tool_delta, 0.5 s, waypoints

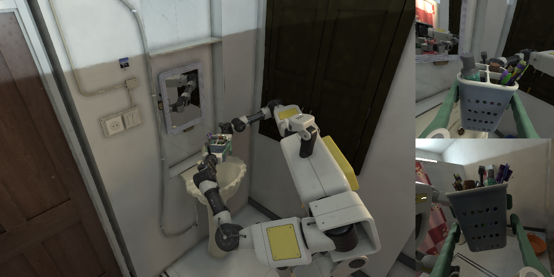R 24 836 1196, -25 3 -97, -97 5 25, 122. L 19 790 1184, 25 10 96, 97 -4 -24, 105. Camera 2024, -3 53 85, 100 5 0

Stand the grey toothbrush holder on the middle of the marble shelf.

R501499514500500500460 L501500500500500500490
